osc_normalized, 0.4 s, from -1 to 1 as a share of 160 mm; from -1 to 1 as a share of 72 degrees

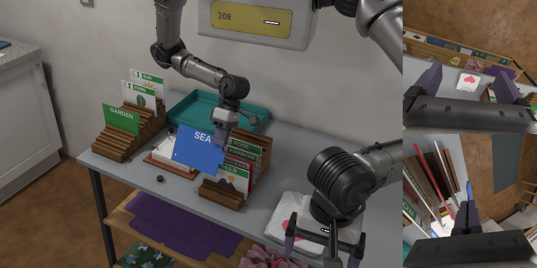R 90 -66 227, 45 -6 -89, 88 -11 46, 2. L 536 289 387, 0 0 -100, 0 -100 0, 94. Base. Camera 1016 275 943, -75 -33 -57, -40 92 0

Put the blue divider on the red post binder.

[-0.251, -0.352, -0.052, -0.025, -0.230, 0.000, 1.00, 0.000, 0.000, 0.000, 0.000, 0.000, 0.000, -1.00, 0.000, 0.000, 0.000]
